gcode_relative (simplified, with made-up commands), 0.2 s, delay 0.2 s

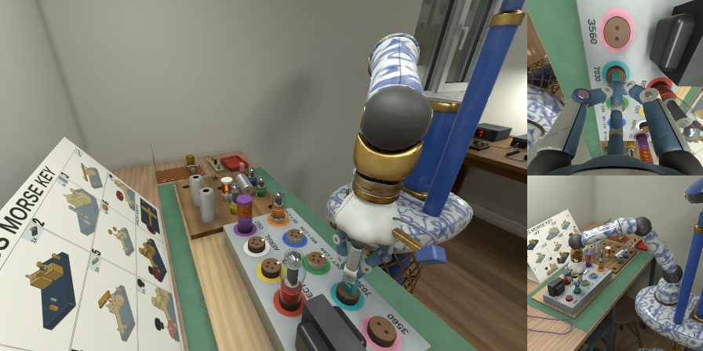R 453 329 122, 1 -1 -100, 89 -45 1, 0, tips 0 -3 145, 6 4 145, -4 5 145. Base. Camera 704 530 434, -36 -83 -44, -92 39 1

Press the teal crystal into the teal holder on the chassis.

G91 G1 X0.6 Y-14.0 Z29.9 A1.6 B-2.1 C0.0 S56.5
